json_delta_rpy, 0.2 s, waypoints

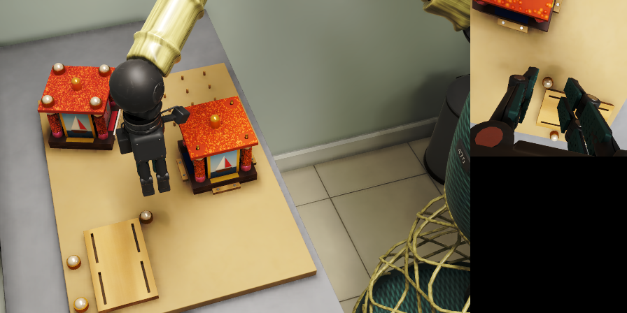R 762 -68 140, -2 0 -100, -17 99 1, 40. Camera 691 693 1077, -7 -64 -76, -99 11 0

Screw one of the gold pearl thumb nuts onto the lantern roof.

{"arm": {"position": {"x": 10.2, "y": 9.3, "z": -44.6}, "rotation": {"roll": 0.3, "pitch": -0.6, "yaw": 7.1}}}
